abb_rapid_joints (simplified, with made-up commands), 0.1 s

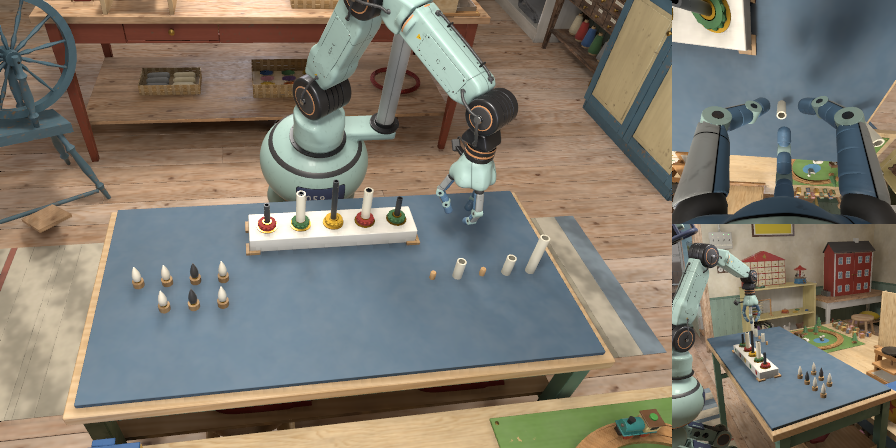R joints -33 14 95 -7 62 -31, 399 253 158, 0 0 -100, 41 91 0, 38, tips 0 -27 147, 23 14 147, -23 14 146. Torso joints 162. Base. Camera 1191 -202 913, -71 16 -69, 16 99 6
MoveAbsJ [-32.8,13.5,94.9,-6.5,62.2,-30.6], v10, fine, tool0;
g_MoveTo 37.6;
Set_thumb [0.0,-26.8,146.9];
Set_index [23.2,13.8,146.6];
Set_middle [-23.0,13.6,146.4];
Set_torso [162.1];
Set_base [0.0,0.0,0.0];

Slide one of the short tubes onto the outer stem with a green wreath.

MoveAbsJ [-35.7,21.7,85.0,-7.0,63.5,-29.2], v400, fine, tool0;
g_MoveTo 38.1;
Set_index [23.4,14.1,146.7];
Set_middle [-23.0,13.5,146.5];
